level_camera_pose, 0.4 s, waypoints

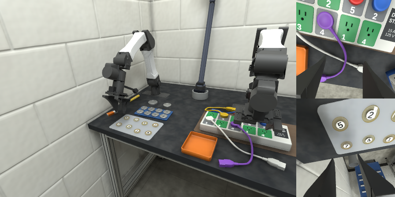R -170 387 745, -21 89 -41, 87 -3 -49, 48. L 355 354 505, 5 100 8, 87 0 -49, 75. Camera 455, -3 40 91, 100 7 0
R457597436479589459587497451048 L589589376505600508587500451075

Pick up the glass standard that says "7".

R454600430477585453588497452048
